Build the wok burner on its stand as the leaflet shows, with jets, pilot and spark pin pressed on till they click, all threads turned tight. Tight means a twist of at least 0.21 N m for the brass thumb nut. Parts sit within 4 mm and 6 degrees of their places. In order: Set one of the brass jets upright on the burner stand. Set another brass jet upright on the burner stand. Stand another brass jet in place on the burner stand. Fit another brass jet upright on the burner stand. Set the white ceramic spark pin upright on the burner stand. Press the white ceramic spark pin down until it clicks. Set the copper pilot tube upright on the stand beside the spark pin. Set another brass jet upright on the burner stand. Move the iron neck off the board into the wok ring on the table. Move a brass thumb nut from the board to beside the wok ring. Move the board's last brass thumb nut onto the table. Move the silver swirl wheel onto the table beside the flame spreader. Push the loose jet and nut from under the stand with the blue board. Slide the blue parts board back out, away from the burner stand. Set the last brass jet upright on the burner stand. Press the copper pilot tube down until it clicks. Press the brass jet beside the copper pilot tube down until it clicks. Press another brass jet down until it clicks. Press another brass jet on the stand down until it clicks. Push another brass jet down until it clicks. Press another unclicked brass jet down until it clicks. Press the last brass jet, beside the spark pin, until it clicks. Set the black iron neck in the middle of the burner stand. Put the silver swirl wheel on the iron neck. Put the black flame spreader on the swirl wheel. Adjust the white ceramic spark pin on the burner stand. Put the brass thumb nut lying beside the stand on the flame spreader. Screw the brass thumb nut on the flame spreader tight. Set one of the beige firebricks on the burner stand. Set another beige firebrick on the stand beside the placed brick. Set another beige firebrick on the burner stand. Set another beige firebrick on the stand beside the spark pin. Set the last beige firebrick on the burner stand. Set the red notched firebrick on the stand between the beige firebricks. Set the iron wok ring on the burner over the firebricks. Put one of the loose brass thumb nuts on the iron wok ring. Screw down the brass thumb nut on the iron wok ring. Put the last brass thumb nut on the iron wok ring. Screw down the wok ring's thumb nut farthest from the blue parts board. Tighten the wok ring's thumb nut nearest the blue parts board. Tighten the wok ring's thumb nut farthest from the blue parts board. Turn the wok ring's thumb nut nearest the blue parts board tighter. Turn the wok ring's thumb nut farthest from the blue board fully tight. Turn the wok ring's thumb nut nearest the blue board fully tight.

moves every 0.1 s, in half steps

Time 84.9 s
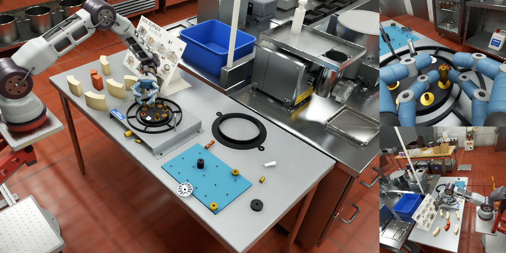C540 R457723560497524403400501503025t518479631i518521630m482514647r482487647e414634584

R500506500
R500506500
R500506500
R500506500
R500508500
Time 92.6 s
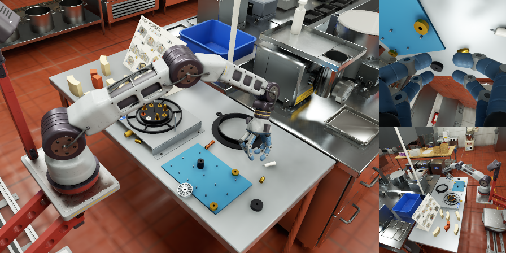C540 R573728479489586451593526524026t518479631i518521630m482523646r482478646e500633480

R548530493515576463500
R548530493514578467500
R545532491514576471500
R539534489512570475500
R523536490507546485500
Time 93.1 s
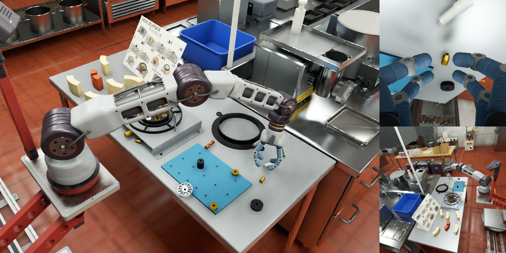C540 R584737477486595471592501461026t518479631i518521630m482523646r482478646e507645472

R507536491504522494500
R500524494
hold
hold
hold
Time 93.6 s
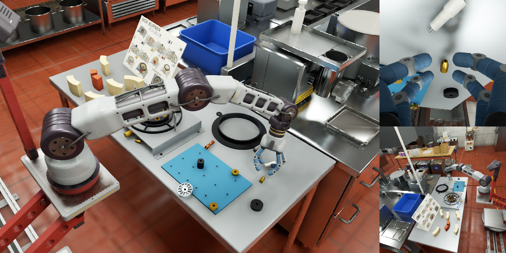C540 R584741476486595472590500456026t518479631i518521630m482523646r482478646e508648471

R500506494500504500500
R499514488498510500500
R499526482498514500500
R497532482500516500500
R497530486500510500500
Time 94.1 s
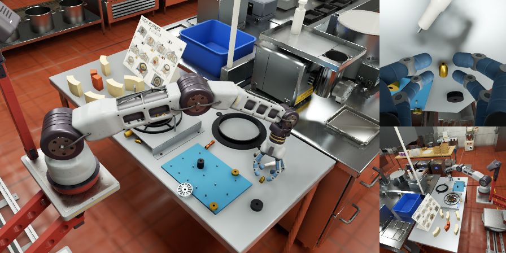C540 R584747473483595473585500447026t518479631i518521630m482523646r482478646e510651469

R497522492500504500500
R498512496
hold
hold
Rm500496501r500504501
hold
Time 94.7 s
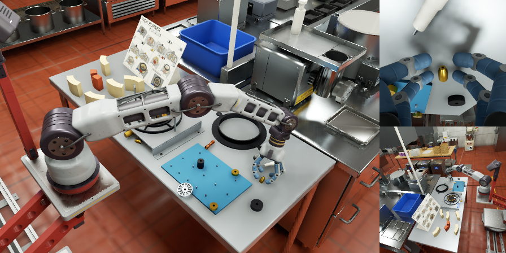C540 R584749472483595473584500446026t518479631i518521630m482522647r482478646e510652468

Rm500495500r500504500
Rm500494499r500506499
Rm500493499r500506499
Rm500494499r500506499
Rm500494499r500506499
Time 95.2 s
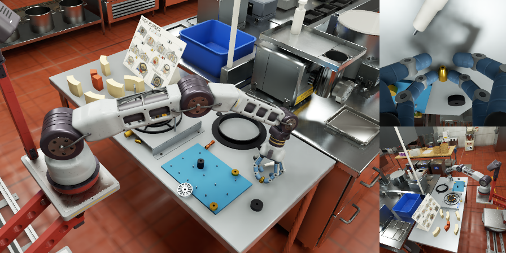C540 R584749472483595473584500446025t518479631i518521630m482514647r482485646e510652468

Rm500493498
Rr500505499
Rr500506499
hold
hold
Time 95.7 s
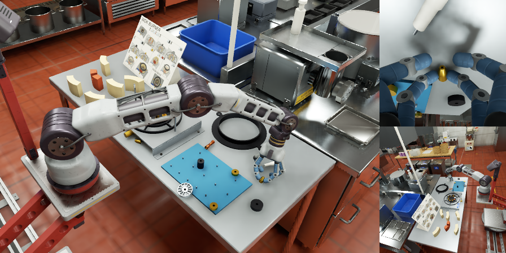C540 R584749472483595473584500446026t518479631i518521630m482513647r482486647e510652468

R502486504m500495499
R501470512500498502500
R482458531507490510500
R457458551515480517500
R430462565522472525500
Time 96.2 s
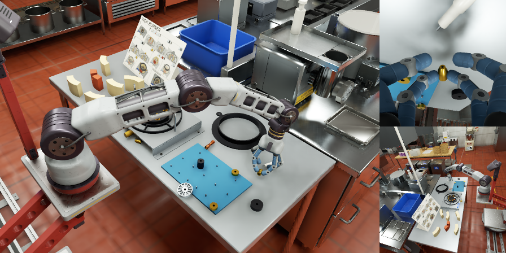C540 R579741478479595477588508453025t518479631i518521630m482513647r482486647e508647470

R413472574528466532500
R407476579532464534500
R405478581534464532500
R403478581536464530500
R403478581540464529500
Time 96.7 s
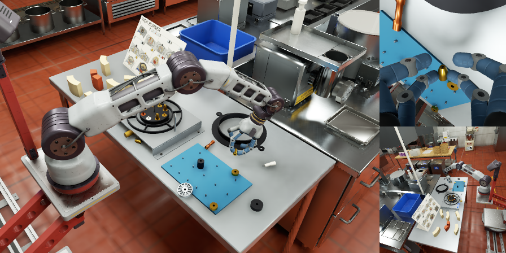C540 R554735499458590493590542490025t518479631i518521630m482513647r482486647e502634476

R403478579542466529500
R403478579542466527500
R403478581544468525500
R405478581546468523500
R405478581548470523500
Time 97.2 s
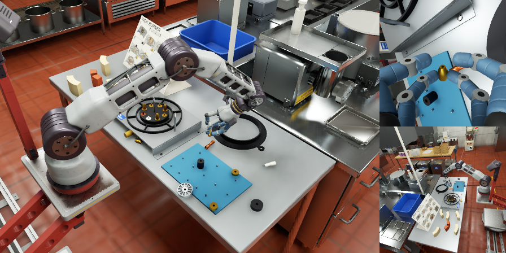C540 R528728521438578509575556537025t518479631i518521630m482513647r482486647e496627483

R403480581550472521500
R403480581552474520500
R403478581551476518500
R403480581553478516500
R401480581555480516500
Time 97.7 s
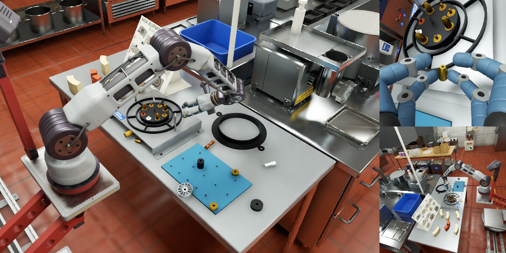C540 R501722543422558523552540575025t518479631i518521630m482513647r482486647e489624492

R403482581555482516500
R405482581555484514500
R411490574553488512500
R424502563545492509500
R453520539528496506500
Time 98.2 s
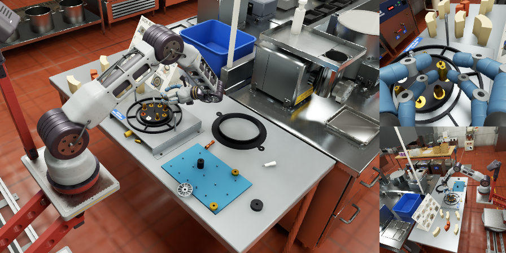C540 R477718563412535534538505593025t518479631i518521630m482513647r482486647e483626503

R479530516512498503500
R496524502
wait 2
R500500500500500500500
hold
R500504498
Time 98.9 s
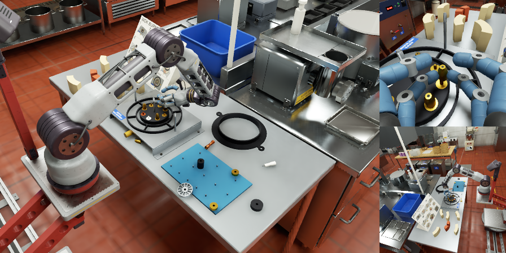C540 R474722565412531535537500593025t518479631i518521630m482513647r482486647e484630506

R500508494500500502500
R500508494
R500506498
R500504500
R500504500
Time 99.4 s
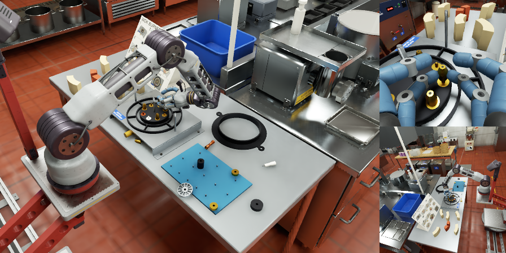C540 R474724564411531535537501593025t518479631i518521630m482513647r482486647e485631506

R500504500
R500506500
R500506500
R500506500
R500506500
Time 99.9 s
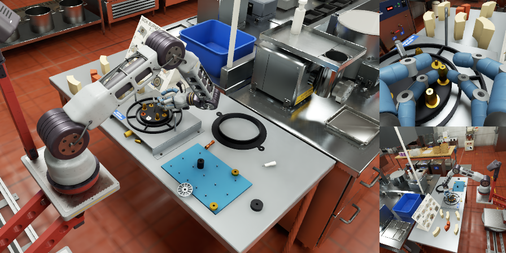C540 R474726564411531535537501593025t518479631i518521630m482513647r482486647e485632506

R500504500
R500502500
hold
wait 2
Rm500504499r500496499
hold
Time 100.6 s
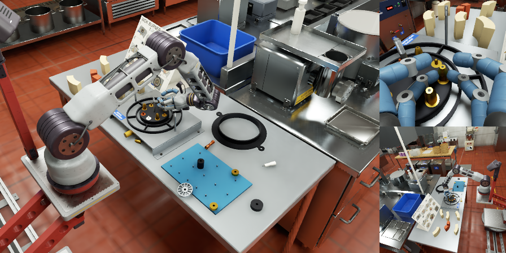C540 R474726564411531535537501593025t518479631i518521630m482513647r482486647e485633506

hold
Rm500505500r500495500
Rm500506500r500494500
hold
hold
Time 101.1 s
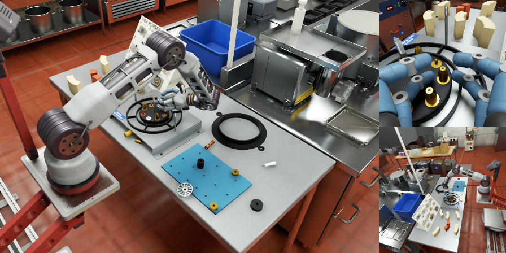C540 R474726564411531535537501593026t518479631i518521630m482521646r482478646e485633506

hold
hold
R500484500m500501500
R504470498502500498500
R517464487501500492500
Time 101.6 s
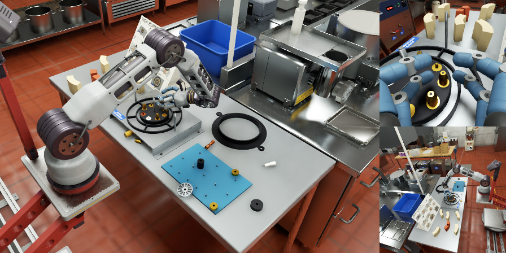C540 R474722563412532535537499593026t518479631i518521630m482523646r482477646e484630505

R538472473499498484500
R565480455498498474500
R588492442499496464500
R598496433499496458500
R600496433499494458500
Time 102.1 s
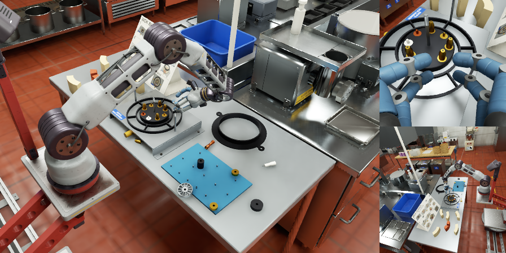C540 R493719551422553533533491594026t518479631i518521630m482523646r482477646e486620494

R599496431497494458500
R599498431495492458500
R597496431495492456500
R598498433495492458500
R598496433495492458500
